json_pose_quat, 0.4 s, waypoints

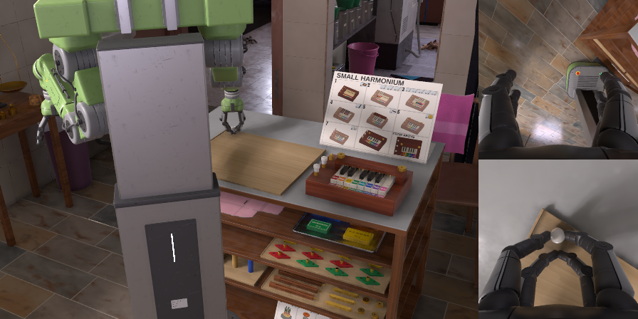R 667 -297 810, 4 0 -100, -12 -99 0, 17, tips 18 -17 146, 18 16 146, -18 4 146, -18 -6 146. L 399 349 962, 0 0 -100, 0 -100 0, 126, tips 18 74 147, 18 -74 147, -18 -74 147, -18 74 147. Base. Camera -1388 -15 1715, 88 -13 -45, -16 -99 -4
{"right": {"position": [0.667, -0.297, 0.810], "rotation": [0.001, 0.998, -0.061, 0.021], "gripper": 0.017, "thumb": [0.018, -0.017, 0.146], "index": [0.018, 0.016, 0.146], "middle": [-0.018, 0.004, 0.146], "ring": [-0.018, -0.006, 0.146]}, "left": {"position": [0.399, 0.349, 0.962], "rotation": [0.001, -1.000, 0.000, 0.001], "gripper": 0.126, "thumb": [0.018, 0.074, 0.147], "index": [0.018, -0.074, 0.147], "middle": [-0.018, -0.074, 0.147], "ring": [-0.018, 0.074, 0.147]}, "base": [0.000, 0.000, 0.000]}

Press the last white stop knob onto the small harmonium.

{"right": {"position": [0.666, -0.297, 0.816], "rotation": [0.001, 0.998, -0.065, 0.021], "gripper": 0.002, "thumb": [0.018, -0.007, 0.142], "index": [0.018, 0.001, 0.140], "middle": [-0.018, -0.013, 0.138], "ring": [-0.018, 0.011, 0.138]}, "left": {"rotation": [0.000, -1.000, 0.000, 0.000]}}
